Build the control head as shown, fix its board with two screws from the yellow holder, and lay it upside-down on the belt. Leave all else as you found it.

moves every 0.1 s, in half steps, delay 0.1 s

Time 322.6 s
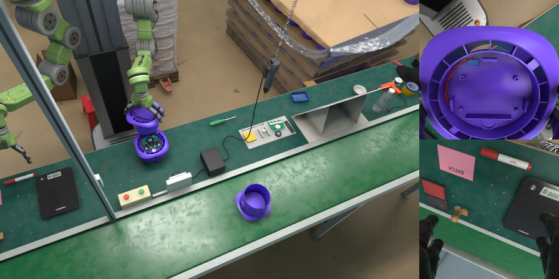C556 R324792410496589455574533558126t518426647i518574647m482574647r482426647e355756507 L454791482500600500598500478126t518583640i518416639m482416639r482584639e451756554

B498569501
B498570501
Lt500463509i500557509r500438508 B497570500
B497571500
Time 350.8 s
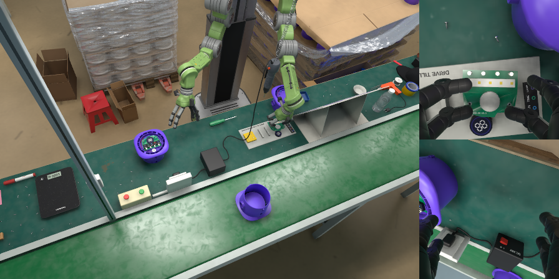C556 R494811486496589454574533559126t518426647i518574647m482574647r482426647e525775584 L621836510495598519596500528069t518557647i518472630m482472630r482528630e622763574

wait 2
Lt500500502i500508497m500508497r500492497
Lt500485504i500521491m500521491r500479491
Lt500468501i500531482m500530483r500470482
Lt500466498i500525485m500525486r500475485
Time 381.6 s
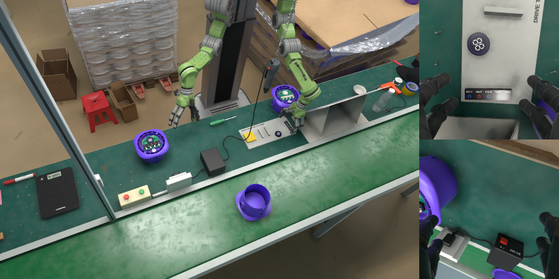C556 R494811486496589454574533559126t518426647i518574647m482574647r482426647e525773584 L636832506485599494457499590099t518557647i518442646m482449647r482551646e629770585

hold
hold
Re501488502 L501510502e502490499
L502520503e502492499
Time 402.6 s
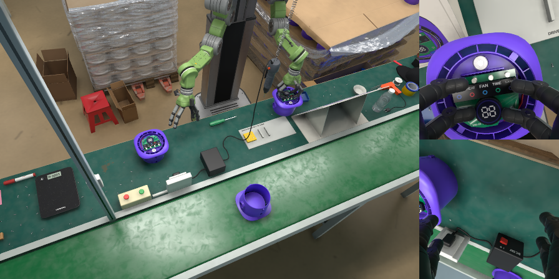C556 R494811486496589454574533559126t518426647i518574647m482574647r482426647e525771585 L634818542502597476401500490048t518532631i518468631m482477627r482523627e620772631

Lm500507497r500493497
Lm500506498r500494498
Lm500504499r500496499
Lm500503500r500498500
Lm500501501r500499501
Lm500499501r500501502
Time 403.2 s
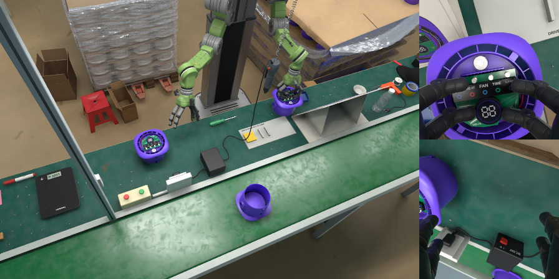C556 R494811486496589454574533559126t518426647i518574647m482574647r482426647e525771585 L634818542502597476401500490048t518532631i518468631m482477628r482524627e620772631

Lm500497502r500503502
Lm500494503r500506503
Lm500492503r500507502
Lr500506502
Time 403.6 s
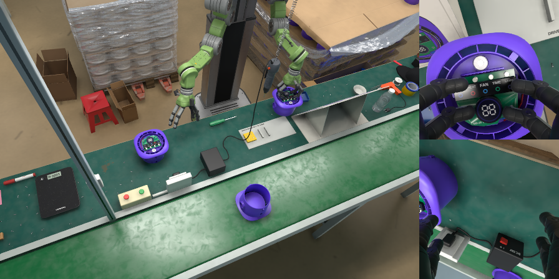C556 R494811486496589454574533559126t518426647i518574647m482574647r482426647e525771585 L634818542502597476401500490048t518532631i518468631m482473630r482527630e620772631

L499498503r500504501
L501484502502498499500m500498500
L501472502506494501500
L502472503509488504500
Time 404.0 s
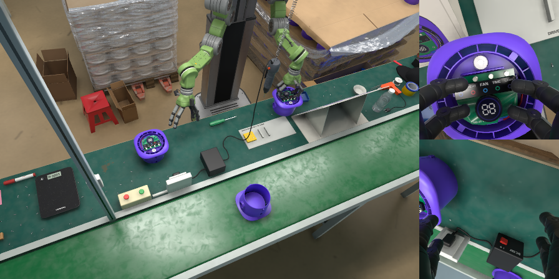C556 R494811486496589454574533559126t518426647i518574647m482574647r482426647e525771585 L634815542503597477401500489048t518532631i518468631m482468631r482532631e620770630

L503478505515484505500e506484468
L503482505518482505500e508486464
Re499502498 L503484505517482504500e506484465
L503488505514486503500e504486473
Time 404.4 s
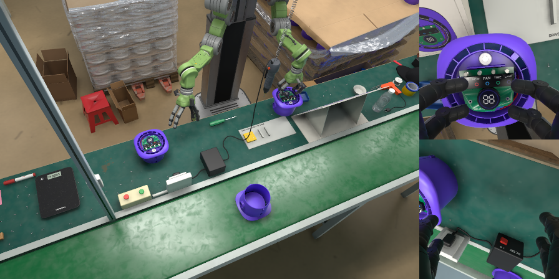C556 R494811486496589454574533559126t518426647i518574647m482574647r482426647e525771585 L635811543501599488403499477048t518532631i518468631m482468631r482532631e621767623

L502492503509490504500e503492479
Le502496489
L500498504503498501500
L499498503
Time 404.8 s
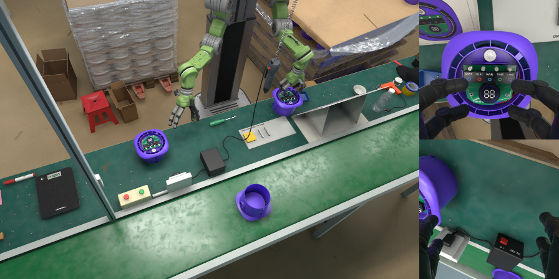C556 R494811486496589454574533559126t518426647i518574647m482574647r482426647e525771585 L635810543500600494404499470048t518532631i518468631m482468631r482532631e622765621

hold
Lt500501500i500499500m500499500r500501500
Lt500509504i500490505m500491505r500510505
Lt500531508i500468510m500468510r500533510
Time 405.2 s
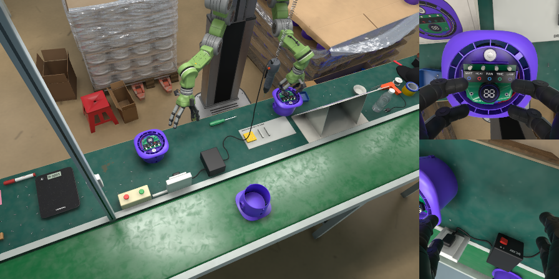C556 R494811486496589454574533559126t518426647i518574647m482574647r482426647e525771585 L635810543500600495405499470049t518533632i518468632m482467631r482532632e622765620

Lt500554502i500444504m500444504r500556504
Lt500555493i500442493m500442493r500558493
Lt500537489i500462489m500462489r500538489
Lt500518490i500481489m500481489r500519489
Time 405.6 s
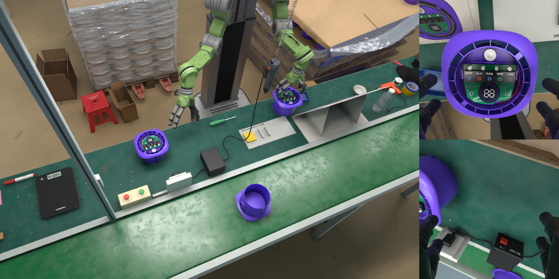C556 R494811486496589454574533559126t518426647i518574647m482574647r482426647e525771585 L635810544500600495405499470126t518583637i518417639m482417639r482583639e622765621

hold
Lm500496497
L501502502
L501522502
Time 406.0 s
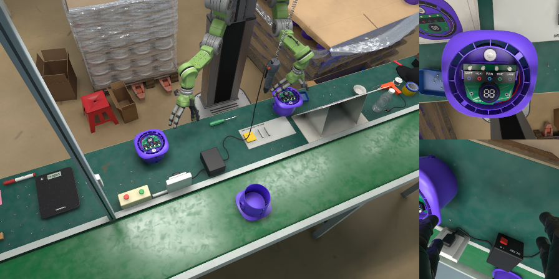C556 R494811486496589454574533559126t518426647i518574647m482574647r482426647e525771585 L635810543500600495405499470126t518600628i518399630m482400630r482601629e622765620

L499542503
L499548503
L499542503497502499500
L501534502
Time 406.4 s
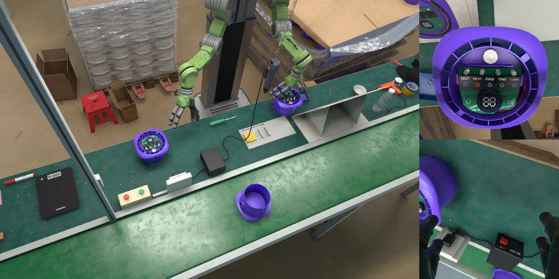C556 R494811486496589454574533559126t518426647i518574647m482574647r482426647e525771585 L635818544500600495404499470126t518600628i518399630m482398629r482601629e622769622

L499526503
L499512503
L501502502
hold
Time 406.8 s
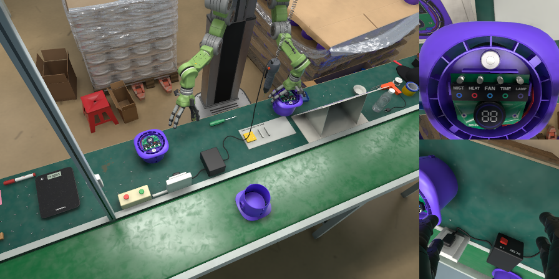C556 R494811486496589454574533559126t518426647i518574647m482574647r482426647e525771585 L635823543500600494404499471126t518600628i518399630m482398629r482601629e622771622

hold
Lt500496503i500503502m500503502r500497502
L499500503t500494506i500506504m500506504r500494504
hold
Lt500496504i500506503m500506503r500494503
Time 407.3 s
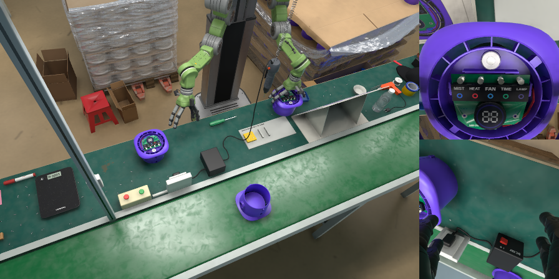C556 R494811486496589454574533559126t518426647i518574647m482574647r482426647e525771585 L635823544500600494404499471126t518595632i518404633m482403632r482597632e622771622

Lt500494505i500505503m500505503r500495503
Lt500494505i500504503m500505503r500495503
Lt500494504i500505503m500505503r500495503
Lt500494504m500504503r500496503
